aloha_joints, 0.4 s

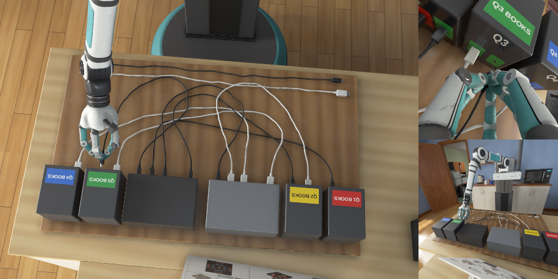R joints 33 71 86 -56 -30 138, 697 -292 72, 73 2 -68, -23 -93 -27, 6, tips 0 -10 144, 9 -3 143, 5 7 143, -4 13 145, -11 -8 145. Torso joints 852. Base. Camera 1075 31 1412, -31 -2 -95, -7 100 0
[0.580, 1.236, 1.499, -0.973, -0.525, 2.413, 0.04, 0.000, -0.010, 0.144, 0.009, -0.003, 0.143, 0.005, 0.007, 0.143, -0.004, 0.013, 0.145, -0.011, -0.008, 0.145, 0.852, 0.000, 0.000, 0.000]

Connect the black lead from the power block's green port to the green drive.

[0.575, 1.253, 1.475, -0.971, -0.520, 2.419, 0.00, 0.000, -0.002, 0.138, -0.004, 0.002, 0.133, -0.003, -0.004, 0.134, 0.004, -0.005, 0.133, 0.005, 0.002, 0.133, 0.852, 0.000, 0.000, 0.000]
